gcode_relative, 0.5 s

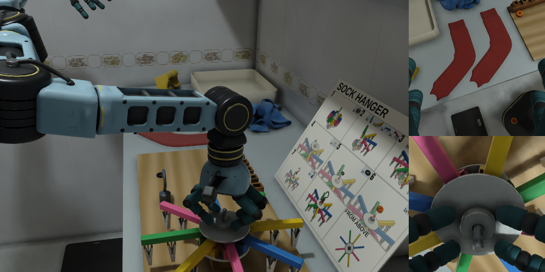R 306 -585 896, 0 -1 -100, -58 81 -1, 30, tips 19 -23 108, 19 23 108, -19 23 108, -19 -23 108. L 387 182 1204, 54 -41 -73, -67 -73 -9, 112, tips 19 66 131, 19 -66 131, -19 -66 131, -19 66 131. Base. Camera -55 -1053 1339, 51 75 -41, 83 -56 0

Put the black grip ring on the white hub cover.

T1 G91 G1 X11.6 Y62.4 Z45.2 A-6.0 B-5.2 C3.8 S27.7
T1 M100 (thumb) 0.0 -2.1 2.7
T1 M100 (index) 0.0 4.8 3.9
T1 M100 (middle) 0.0 5.0 4.2
T1 M100 (ring) 0.0 -4.7 3.8
